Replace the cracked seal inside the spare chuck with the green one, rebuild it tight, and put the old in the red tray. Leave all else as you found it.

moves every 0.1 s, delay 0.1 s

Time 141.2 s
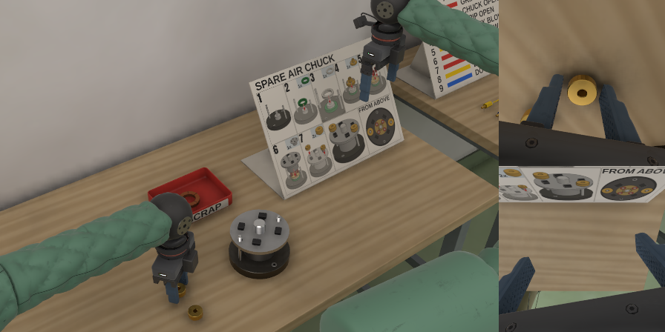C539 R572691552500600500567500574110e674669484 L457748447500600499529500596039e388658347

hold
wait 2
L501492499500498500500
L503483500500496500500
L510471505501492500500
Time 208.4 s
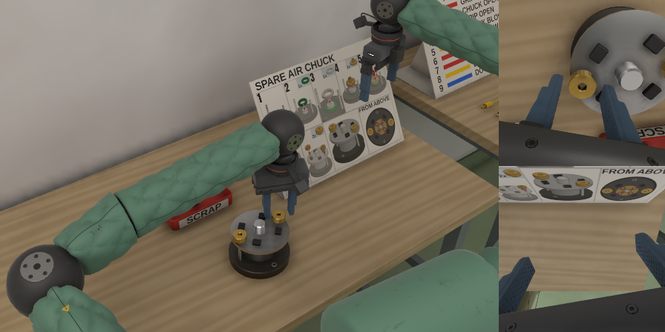C539 R572691552500600500567500574110e674668484 L510723480500600500402500480043e413684400

L487457480
L480461471e486480478
L475467464e482467465
L473471460e480470461
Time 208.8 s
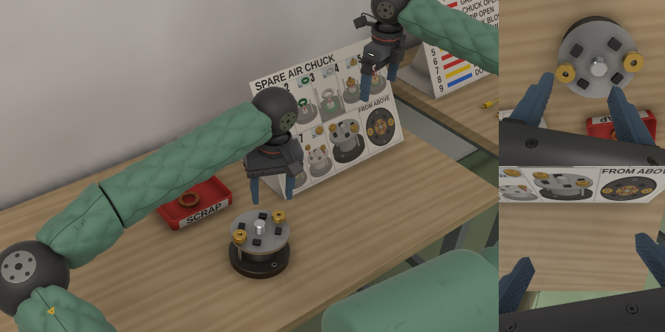C539 R572691552500600500567500574110e673668484 L504706473500600500402500480060e409675393

L472476457e477485462
L471481457e475497464
L471487458e475503465
L472492460e477506467
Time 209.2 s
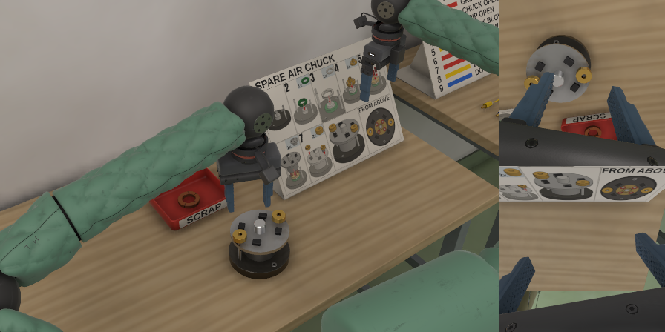C539 R572691552500600500567500574110e674669484 L492696455500600501402500480060e398665374

L477498466e481508473
L483503473e485509479
L490506484
L495506492
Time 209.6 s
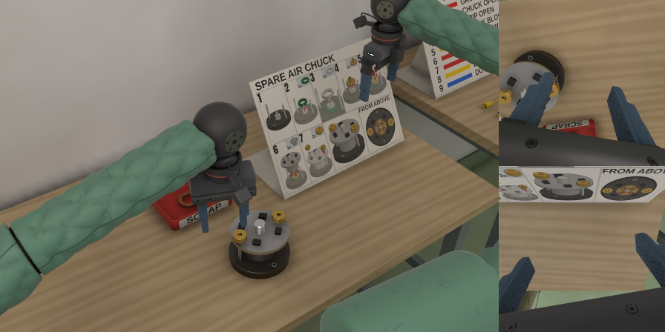C539 R572691552500600500567500574110e674669484 L482695441500600501402500480060e389667360

L499504497
L500501498
hold
hold
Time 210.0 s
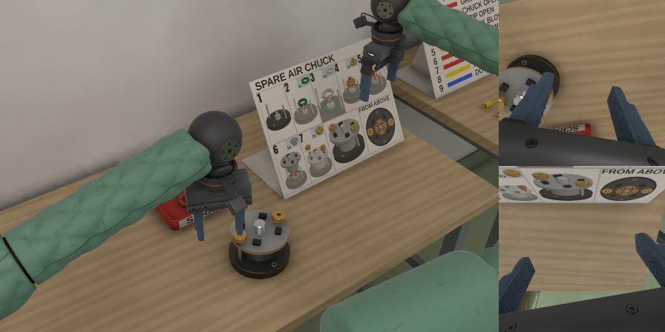C539 R572691552500600500567500574110e674669484 L481697439500600500402500480060e388669358

hold
hold
hold
hold
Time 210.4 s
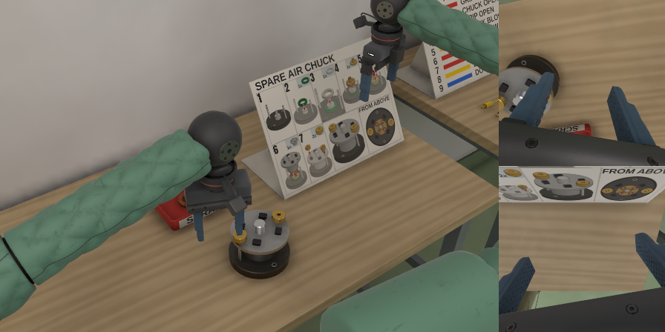C539 R572691552500600500567500574110e673669484 L480697439500600500402500480060e388669358

hold
hold
hold
hold
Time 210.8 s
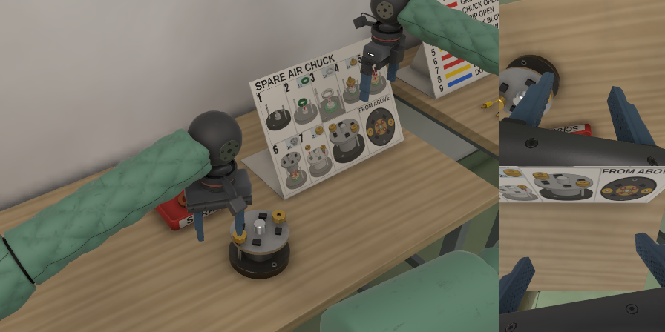C539 R572691552500600500567500574110e674669484 L480697439500600500402500480060e388669358

done
